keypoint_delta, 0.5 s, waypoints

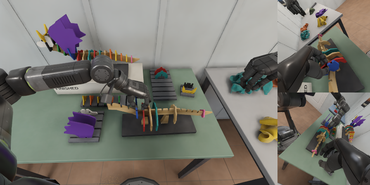R 405 334 324, -5 100 -1, -100 -5 -5, 13, tips 15 33 124, 24 61 126, 6 61 125, -10 40 66, -22 39 60. L 0 437 315, 6 100 1, -100 6 -5, 13, tips 15 -33 124, 24 -60 125, 7 -61 126, -10 -40 66, -21 -39 60. Base. Head 14 46. Camera 1401, -1 74 67, 100 1 0

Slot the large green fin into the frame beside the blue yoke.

R501501501504499500495499500t500500500r500500500l500500500 L493449505495500502504500503t500500501i500500500m500500500r500500500l500500500 B500500500
